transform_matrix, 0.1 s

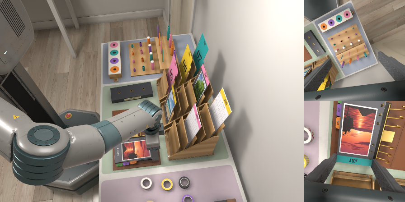R 642 -162 33, 2 3 -100, -30 95 2, 94. L 503 420 421, 0 0 -100, 0 100 0, 128. Camera 745 -536 909, -14 55 -82, 98 18 -5
right matrix: -0.955 -0.297 0.020 0.642 -0.296 0.955 0.026 -0.162 -0.027 0.018 -0.999 0.033; gripper: 0.094
left matrix: -1.000 0.000 -0.001 0.503 0.000 1.000 -0.001 0.420 0.001 -0.001 -1.000 0.421; gripper: 0.128

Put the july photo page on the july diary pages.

right matrix: -0.955 -0.296 0.019 0.641 -0.296 0.955 0.027 -0.162 -0.027 0.020 -0.999 0.031; gripper: 0.091
left matrix: -1.000 0.000 -0.001 0.503 0.000 1.000 0.000 0.420 0.001 0.000 -1.000 0.420
